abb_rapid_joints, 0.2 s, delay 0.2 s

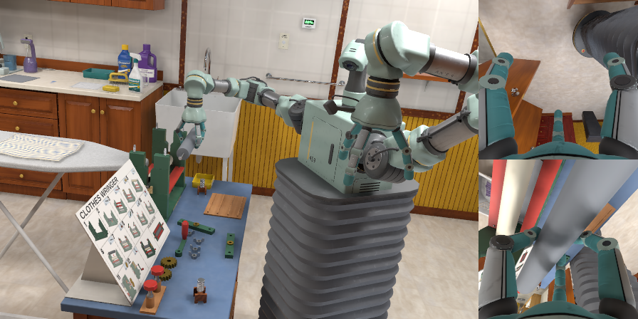R joints 59 90 -50 107 -130 124 3, 343 -528 266, -1 0 -100, -88 47 1, 46, tips 0 -38 147, 22 18 144, -21 18 145. L joints 14 130 13 108 -87 125 -112, 271 407 529, 0 0 -100, 0 -100 0, 142, tips 0 82 147, 71 -41 147, -71 -41 147. Torso joints 429. Base. Camera 848 1089 840, -38 -86 -35, -93 37 9
T_ROB_R: MoveAbsJ [59.2,89.7,-49.5,107.4,-130.3,123.7,3.1], vmax, fine, tool0;
T_ROB_R: g_MoveTo 46.3;
T_ROB_R: Set_thumb [0.0,-37.6,147.1];
T_ROB_R: Set_index [21.6,17.6,144.4];
T_ROB_R: Set_middle [-21.3,18.1,144.8];
T_ROB_L: MoveAbsJ [13.9,130.1,12.6,108.3,-87.0,125.1,-111.6], vmax, fine, tool0;
T_ROB_L: g_MoveTo 142.1;
T_ROB_L: Set_thumb [0.0,82.0,146.6];
T_ROB_L: Set_index [71.1,-41.0,146.5];
T_ROB_L: Set_middle [-71.1,-41.0,146.5];
Set_torso [428.6];
Set_base [0.0,0.0,0.0];

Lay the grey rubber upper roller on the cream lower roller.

T_ROB_R: MoveAbsJ [78.5,76.0,-58.8,85.4,-150.1,142.1,-19.9], vmax, fine, tool0;
T_ROB_R: g_MoveTo 31.4;
T_ROB_R: Set_thumb [0.0,-16.3,140.8];
T_ROB_R: Set_index [8.6,4.4,137.4];
T_ROB_R: Set_middle [-8.0,4.7,137.9];
T_ROB_L: MoveAbsJ [14.2,129.7,12.4,108.8,-87.1,124.8,-111.1], vmax, fine, tool0;
Set_torso [431.2];
